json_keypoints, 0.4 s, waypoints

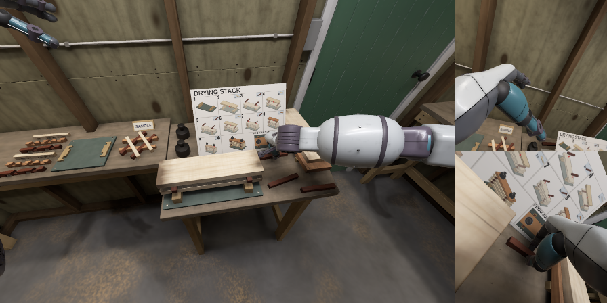R 696 -279 884, 7 -26 -96, 100 5 6, 2, tips 21 42 153, 24 75 155, 9 54 84. L 715 357 1381, 44 -73 -52, -90 -36 -26, 119, tips 21 14 152, 30 -130 154, 6 -130 154. Base. Camera 184 -9 1465, 68 -7 -73, -11 -99 0
{"right": {"points": [686.8, -248.2, 999.8, 685.0, -279.8, 883.6, 706.6, -278.6, 884.9], "thumb": [21.0, 42.4, 152.6], "index": [23.7, 75.4, 154.7], "middle": [8.7, 53.6, 84.4]}, "left": {"points": [661.7, 444.3, 1443.2, 652.4, 331.7, 1362.7, 777.1, 381.3, 1399.1], "thumb": [21.4, 13.5, 151.9], "index": [29.9, -129.6, 153.6], "middle": [5.8, -130.1, 154.5]}, "base": [0.0, 0.0, 0.000]}

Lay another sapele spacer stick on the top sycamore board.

{"right": {"points": [676.8, -250.3, 1051.0, 680.5, -281.5, 934.8, 700.0, -277.6, 936.1], "thumb": [22.3, 53.4, 149.2], "index": [25.1, 63.8, 151.4], "middle": [8.7, 54.7, 79.4]}, "left": {"points": [661.7, 444.3, 1443.1, 652.5, 331.7, 1362.5, 777.1, 381.3, 1398.9], "index": [29.9, -129.5, 153.6], "middle": [5.8, -130.0, 154.5]}}
